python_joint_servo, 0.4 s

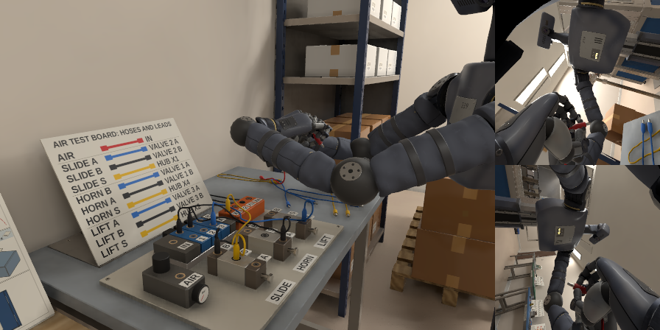R joints 44 26 -30 77 147 -107 -116, 443 -94 1051, -24 93 -26, -76 -2 65, 0, tips 17 38 106, 18 59 108, 7 45 63, -10 43 56, -22 42 51. L joints 63 3 -46 57 135 -106 -111, 458 -76 1057, -40 -75 -52, 78 2 -63, 12, tips 17 -28 106, 17 -67 108, 6 -43 74, -10 -40 66, -22 -39 60. Torso joints 676. Base. Camera 449 938 1251, 18 -95 -25, -98 -19 0
right.servo_j([0.770, 0.460, -0.529, 1.339, 2.570, -1.863, -2.027])
right.gripper.move(0.000)
right.move_thumb(0.017, 0.038, 0.106)
right.move_index(0.018, 0.059, 0.108)
right.move_middle(0.007, 0.045, 0.063)
right.move_ring(-0.010, 0.043, 0.056)
right.move_little(-0.022, 0.042, 0.051)
left.servo_j([1.099, 0.058, -0.805, 0.990, 2.356, -1.854, -1.934])
left.gripper.move(0.012)
left.move_thumb(0.017, -0.028, 0.106)
left.move_index(0.017, -0.067, 0.108)
left.move_middle(0.006, -0.043, 0.074)
left.move_ring(-0.010, -0.040, 0.066)
left.move_little(-0.022, -0.039, 0.060)
torso.move(0.676)
base.move(0.000, 0.000, 0.000)

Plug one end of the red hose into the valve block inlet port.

right.servo_j([0.770, 0.460, -0.530, 1.340, 2.570, -1.862, -2.027])
right.move_thumb(0.020, 0.057, 0.093)
right.move_index(0.022, 0.039, 0.095)
right.move_middle(0.007, 0.044, 0.063)
right.move_ring(-0.010, 0.043, 0.055)
right.move_little(-0.021, 0.041, 0.051)
left.servo_j([1.093, 0.002, -0.809, 1.003, 2.321, -1.791, -1.930])
left.move_little(-0.021, -0.039, 0.060)
